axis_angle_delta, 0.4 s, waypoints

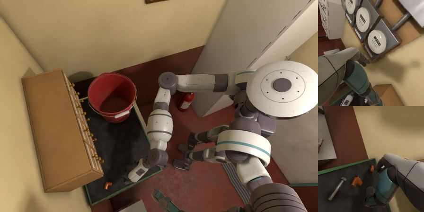R 501 438 73, 51 -9 -85, 26 96 6, 25, tips 24 27 133, 25 89 135, 9 54 93. L 364 575 738, 87 -5 -49, 20 -88 44, 119, tips 21 14 152, 30 -130 154, 6 -130 154. Camera 437 516 1202, 3 -44 -90, -93 -33 13

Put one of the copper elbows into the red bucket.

right position: 1.4 0.7 -4.3; rotation: 0.10 0.04 0.99 0.5; gripper: 2.2; thumb: 0.0 0.2 -0.1; index: 0.0 -0.3 -0.1; middle: -0.1 0.0 0.0
left position: 0.0 0.0 0.0
